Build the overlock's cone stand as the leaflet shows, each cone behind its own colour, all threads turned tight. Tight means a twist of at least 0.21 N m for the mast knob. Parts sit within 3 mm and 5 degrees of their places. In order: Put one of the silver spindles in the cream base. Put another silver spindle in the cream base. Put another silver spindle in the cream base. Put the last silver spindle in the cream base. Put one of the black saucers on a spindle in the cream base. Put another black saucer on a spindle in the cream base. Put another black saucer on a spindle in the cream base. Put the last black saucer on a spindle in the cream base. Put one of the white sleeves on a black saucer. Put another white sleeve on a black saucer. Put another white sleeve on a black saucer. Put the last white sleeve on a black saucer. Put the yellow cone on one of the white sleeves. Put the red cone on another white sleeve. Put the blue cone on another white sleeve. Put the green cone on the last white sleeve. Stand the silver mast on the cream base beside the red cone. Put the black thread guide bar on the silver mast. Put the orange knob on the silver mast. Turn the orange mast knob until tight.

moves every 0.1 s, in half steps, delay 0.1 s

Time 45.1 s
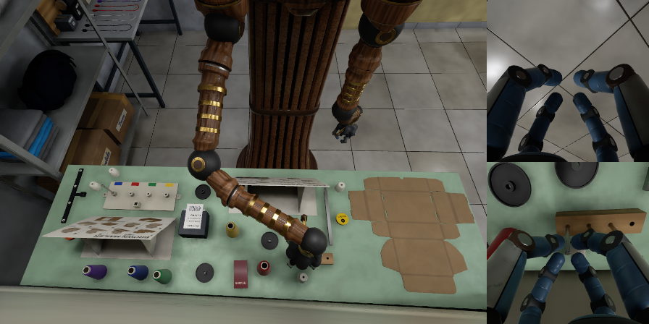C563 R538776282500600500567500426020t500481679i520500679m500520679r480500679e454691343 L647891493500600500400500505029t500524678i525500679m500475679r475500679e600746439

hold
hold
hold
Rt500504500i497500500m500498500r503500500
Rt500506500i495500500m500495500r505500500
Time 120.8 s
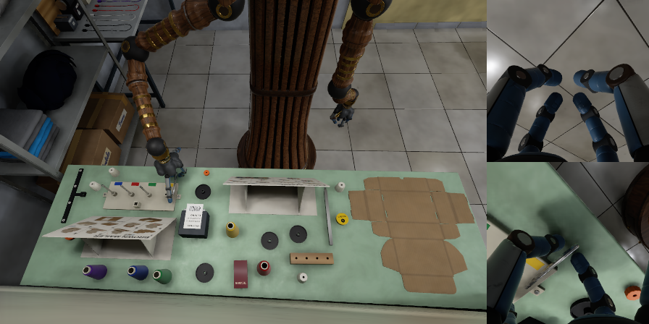C563 R392802384500600500600500498016t500482679i645500659m500518679r354500658e373683474 L648891526500600500400500506029t500524678i525500679m500475679r475500679e600747472

Rt500504500m500496500
Rt500504500m500495500
Rt500505500m500495500
Rm500495500
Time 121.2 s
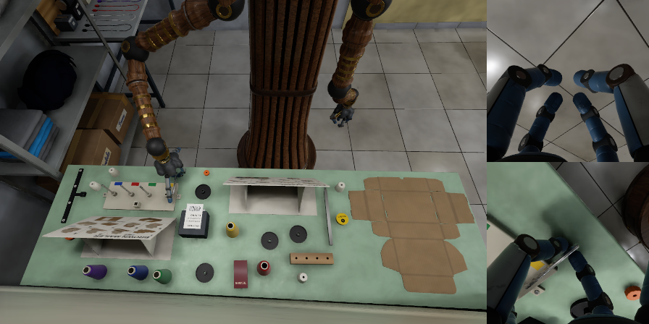C563 R392802384500600500600500498007t500487679i645500659m500514679r354500658e373683474 L648891526500600500400500506029t500524678i525500679m500475679r475500679e600747472

Rt500500499m500499499
Rt500502498i499500500m500495497r503500503
Ri497500502r506500505
Rt500504499i497500503m500495498r508500506
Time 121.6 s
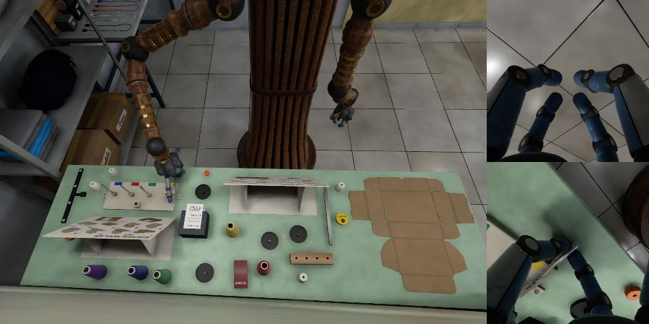C563 R392802384500600500600500498005t500488679i643500661m500513679r355500659e373683474 L648891526500600500400500506029t500524678i525500679m500475679r475500679e600747472

Ri499500500
Rr505500504
R502496501i502500498r503500503
R503484499
